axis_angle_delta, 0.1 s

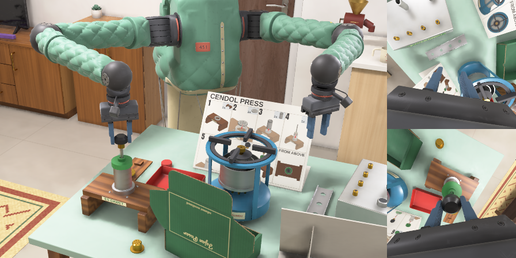R 821 -519 274, 0 0 -100, -6 -100 0, 41. L 983 68 301, 0 0 -100, 19 -98 0, 42. Base. Camera 2158 -685 992, -85 26 -45, 28 96 1

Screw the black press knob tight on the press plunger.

right position: 0.0 0.0 0.0; rotation: 0.76 0.64 -0.11 0.2; gripper: 0.1
base: 0.0 0.0 0.0
